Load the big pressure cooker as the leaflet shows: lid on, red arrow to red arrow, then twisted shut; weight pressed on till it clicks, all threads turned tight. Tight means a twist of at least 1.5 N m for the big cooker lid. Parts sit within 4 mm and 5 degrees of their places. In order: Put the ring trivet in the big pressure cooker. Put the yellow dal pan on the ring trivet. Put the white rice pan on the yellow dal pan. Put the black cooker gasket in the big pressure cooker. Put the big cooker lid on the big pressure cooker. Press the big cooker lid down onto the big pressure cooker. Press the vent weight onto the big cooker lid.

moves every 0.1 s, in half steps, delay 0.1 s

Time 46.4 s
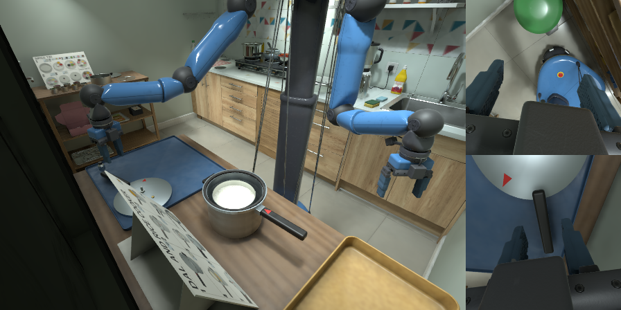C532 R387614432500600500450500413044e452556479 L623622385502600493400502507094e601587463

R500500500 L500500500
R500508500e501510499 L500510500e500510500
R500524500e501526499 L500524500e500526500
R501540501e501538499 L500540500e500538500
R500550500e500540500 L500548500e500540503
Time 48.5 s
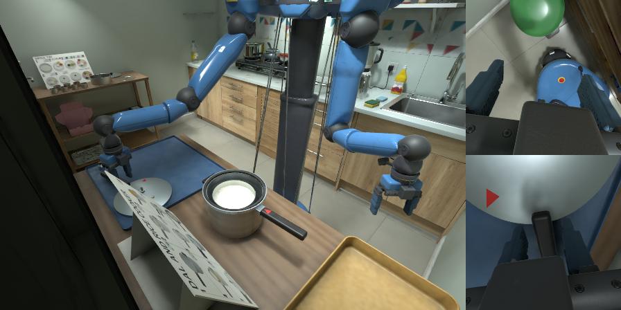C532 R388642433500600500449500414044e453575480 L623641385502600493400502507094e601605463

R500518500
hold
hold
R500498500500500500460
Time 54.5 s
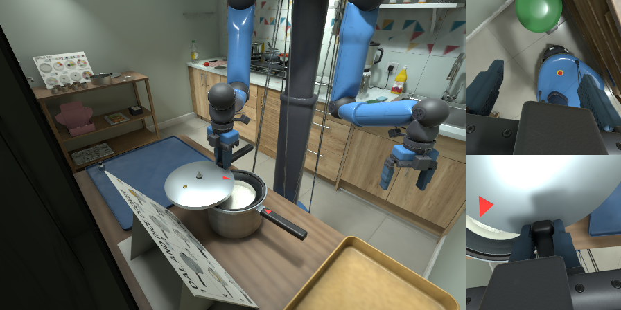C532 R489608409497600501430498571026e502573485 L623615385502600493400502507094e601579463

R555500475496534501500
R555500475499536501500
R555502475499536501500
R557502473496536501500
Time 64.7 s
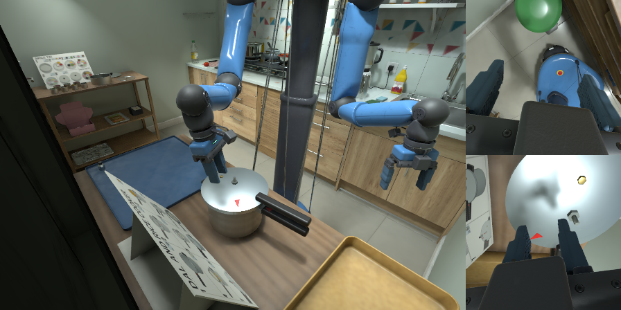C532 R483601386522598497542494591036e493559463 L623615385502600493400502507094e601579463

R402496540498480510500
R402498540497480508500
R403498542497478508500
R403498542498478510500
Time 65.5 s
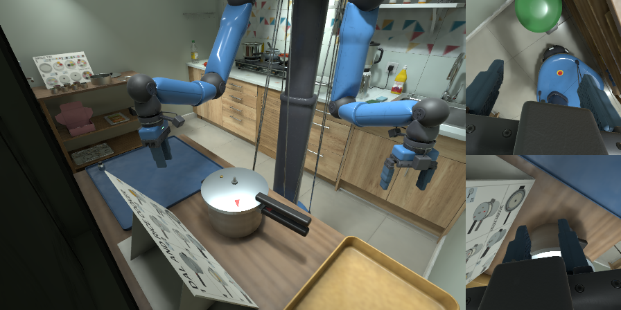C532 R437600405508600497509503600036e476560472 L623615385502600493400502507094e601579463

R402498540500480508500
R402498540498480510500
R403500542498478510500
R403498542499478511500
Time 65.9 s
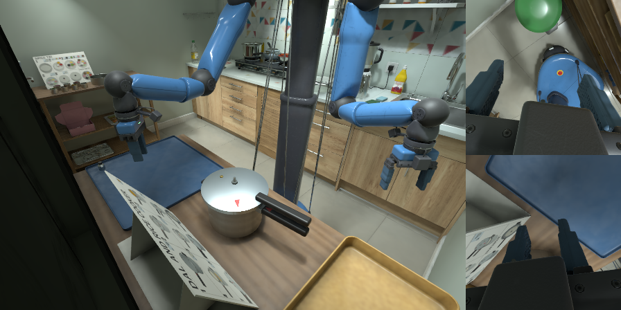C532 R416600414502600496493504600036e467557475 L623615385502600493400502507094e601579463

R403498542499478511500
R403500542501478510500
R403498542501478510500
R402498540501478510500
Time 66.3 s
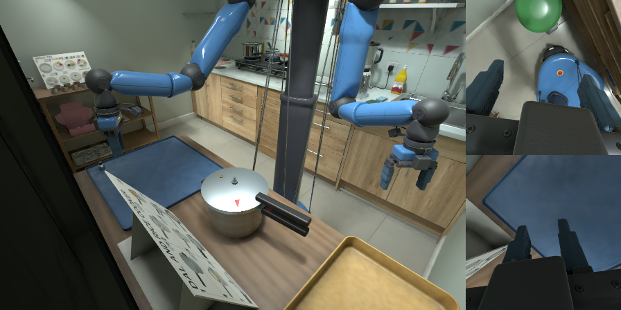C532 R394600424496600496475502597036e457551477 L623615385502600493400502507094e601579463

R407498538501480510500
R426498532500484508500
R448498523501488507500
R475498511
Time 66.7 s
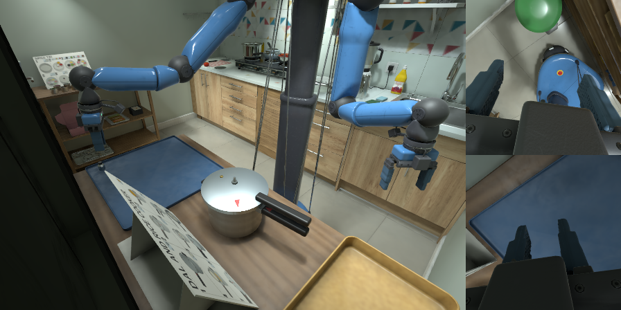C532 R377600431491599496463500593036e449544478 L623615385502600493400502507094e601579463

R494498503
hold
hold
hold
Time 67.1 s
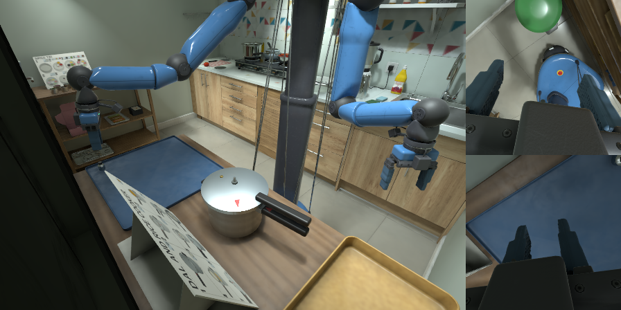C532 R376600431490599496463500593036e448544478 L623615385502600493400502507094e601579463

hold
B500498500
B498492500
B494483500
B491474500
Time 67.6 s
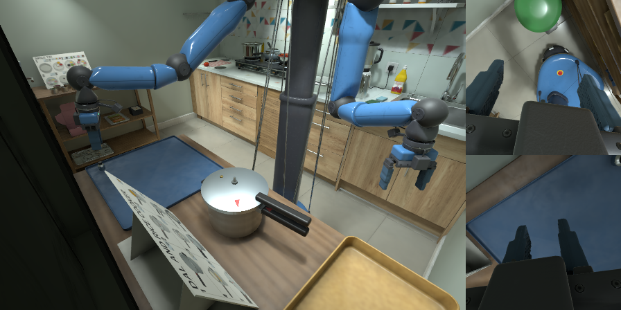C532 R375600432490599497463499593036e446544481 L622615386502600494400502507094e599579466

B490467500
B488461501
B486457501
B486456500
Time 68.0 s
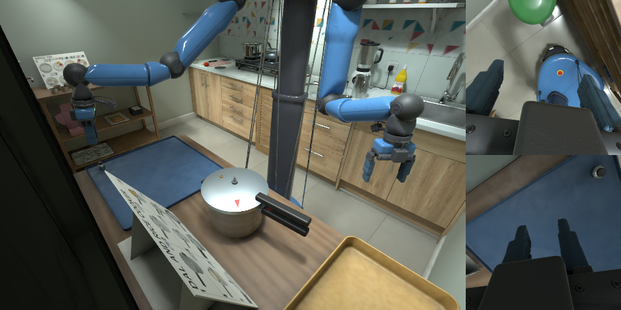C532 R364600444490599496463499593036e434544494 L610615399502600493400502507094e587579479

L501500499 B486456500
B487458501
B488461501
B489467500
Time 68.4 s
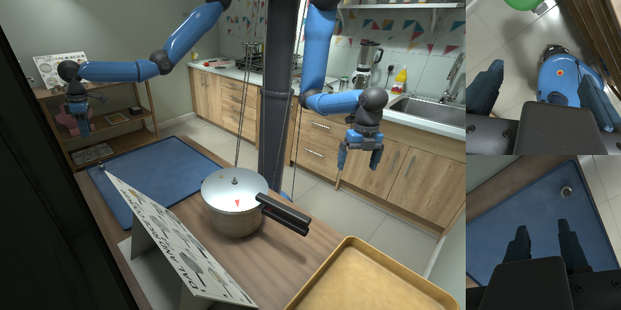C532 R352600457490599496462500593036e424544505 L598615413502600493400502507094e577579490

B491474500
B494482500
B497491500
hold
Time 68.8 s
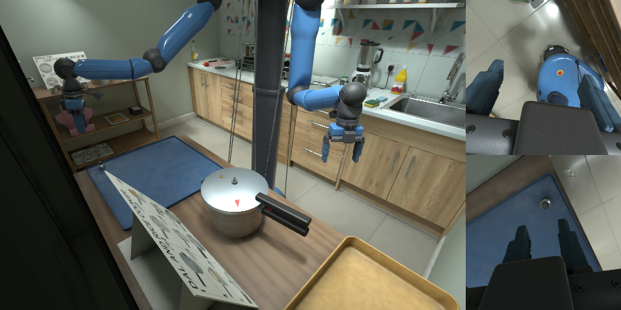C532 R343600467490599496462500593036e415544514 L590614423502600493400503507094e568579499

hold
hold
hold
hold
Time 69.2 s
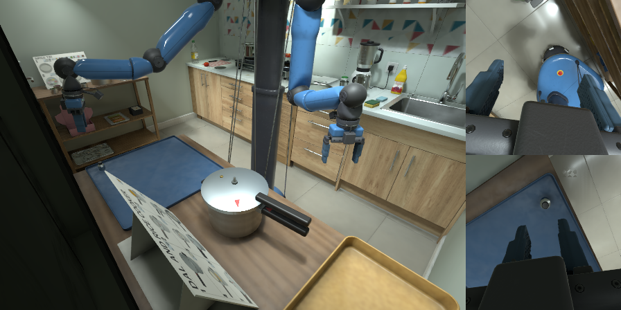C532 R344600466490599497462499593036e415544515 L590615422502600493400502507094e568579500

hold
hold
hold
hold
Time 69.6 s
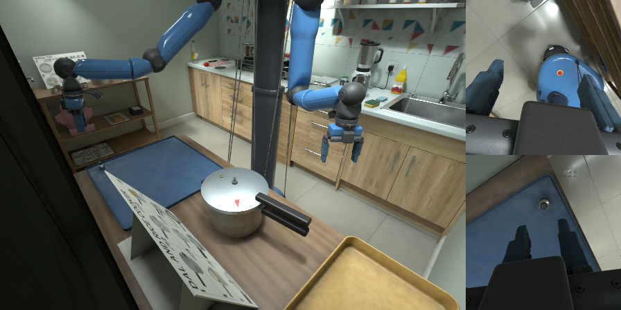C532 R343600467490599496462500593036e415544515 L590615423502600493400502507094e568579500

R501500499 L501502499
R500508500e500508500 L500508500e500508500
R499522501e500524500 L499520501e500522500
R500536503e500536500 L499534501e500536500
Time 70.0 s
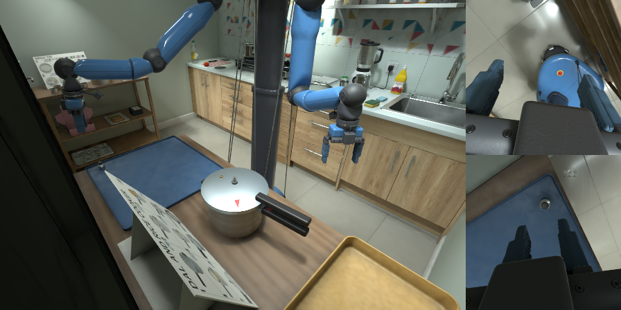C532 R344601467490599496462499593036e415545515 L590616422502600493400502507094e568580500

R500546500e500540500 L500546500e500540503
R500548500e500540500 L500550500e500540503
R500542500e500540500 L500544500e500540503
R500538500e500540500 L501538501e500540500
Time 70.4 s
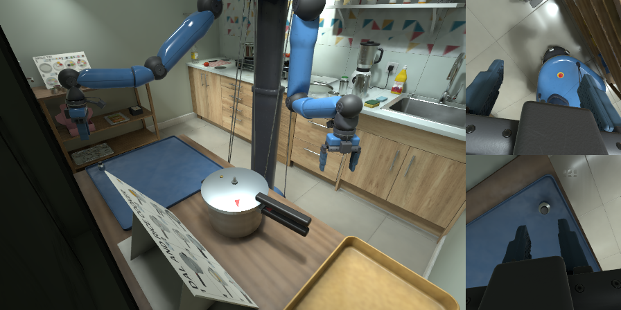C532 R343612467490599496462500593036e415555515 L590626422502600493400502507094e568590500

R500540500e500540500 L501540501e500540500
R500540500e500540500 L500540500e500540500
R500540500e500540500 L500538500e500540500
R500538500e500540500 L500538500e500540500
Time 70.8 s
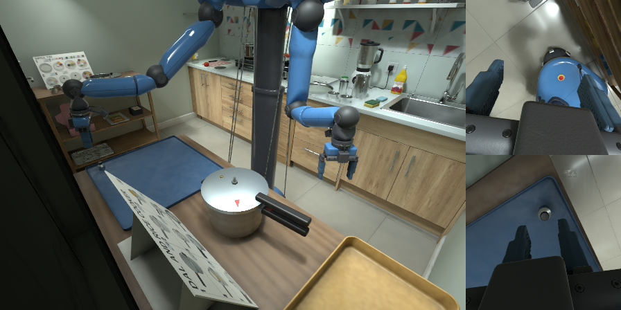C532 R343621467490599496462500593036e415564515 L590635422502600493400502507094e568599500

R500538500e500540500 L500538500e500540500
R501536501e500542500 L500536500e500540500
R501528501e500540500 L500528500e502540496
Re500526500 L500514500e502526496
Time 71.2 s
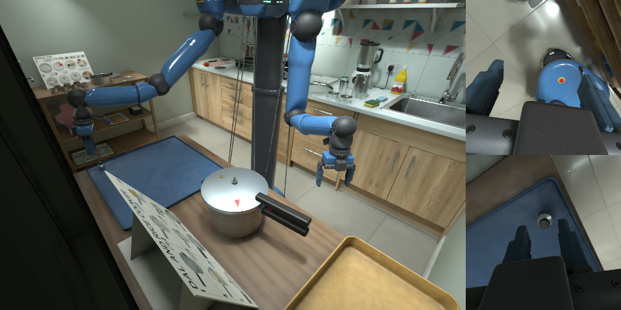C532 R343629467490599496462500593036e415573515 L590644422502600493400502507094e568608500

R500502500
hold
hold
hold
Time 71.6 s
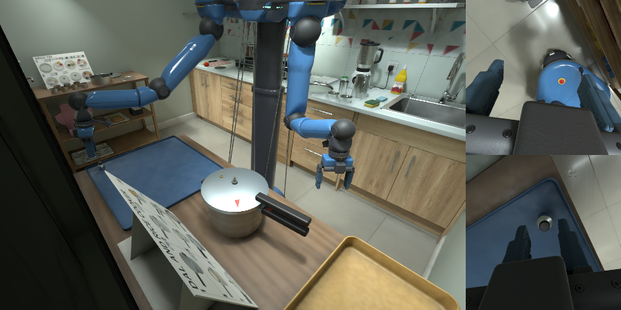C532 R343630467490599496462500593036e415574515 L590645422502600493400502507094e568609500

R507512502
R514528504
R515546505
R515556505
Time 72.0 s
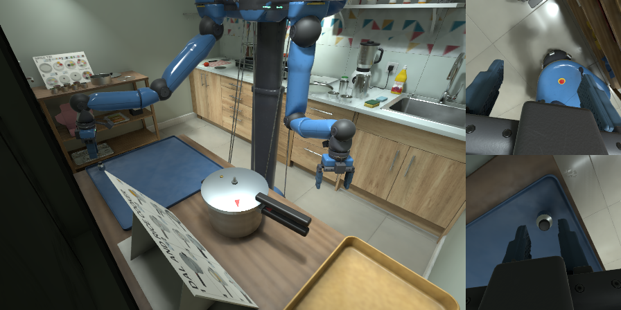C532 R345634468490599496462500593036e417577516 L590645422502600493400502507094e568609500

R508550503
R501536501
R500518500
hold
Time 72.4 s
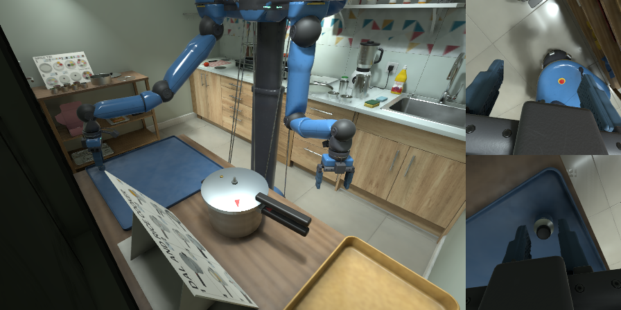C532 R347644468490599496462499593036e418578516 L590645422502600493400502507094e568609500

hold
R501500501500500500464
hold
hold
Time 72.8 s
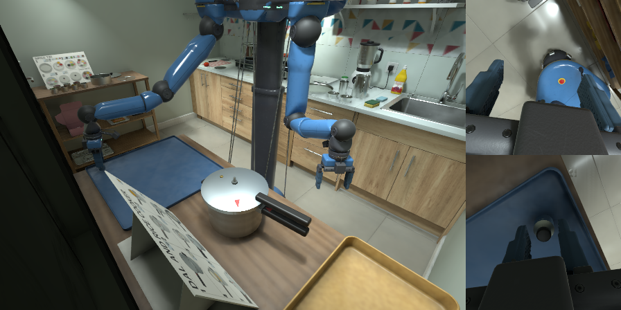C532 R347644468490599496462500593036e418578516 L590645422502600493400502507094e568609500

hold
hold
hold
hold
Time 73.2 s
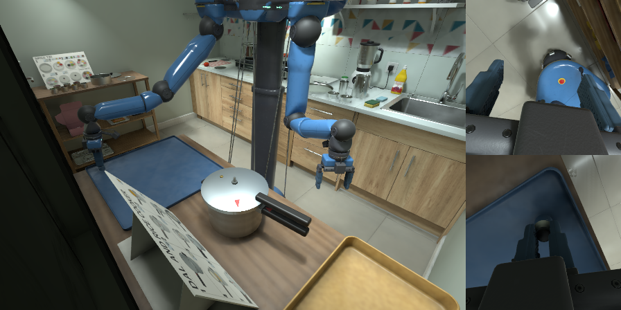C532 R347644468490599496462500593017e418578516 L590645422502600493400502507094e568609500

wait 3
R500476500
R507454496
R535448479500496500500
R567452461500490500500
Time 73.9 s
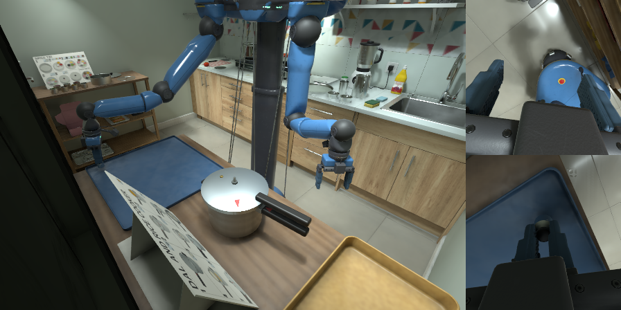C532 R347639468490599496462500593017e419579516 L590645422502600493400502507094e568609500

R586460452500488500500
R593468448500488497500
R592472447500486497500
R592474447500486497500
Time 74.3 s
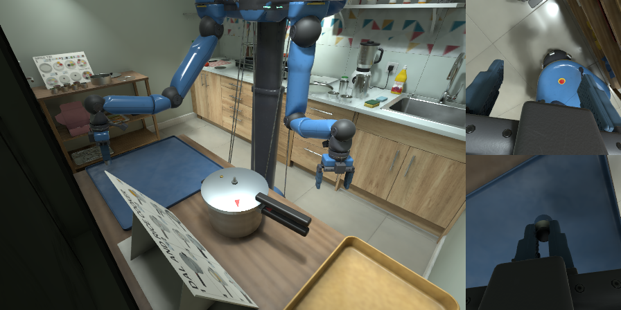C532 R367630457491599495454500589017e431586513 L590645422502600493400502507094e568609500

R592476447500486497500
R592476447500484500500
R593474448500484500500
R593476448500484497500
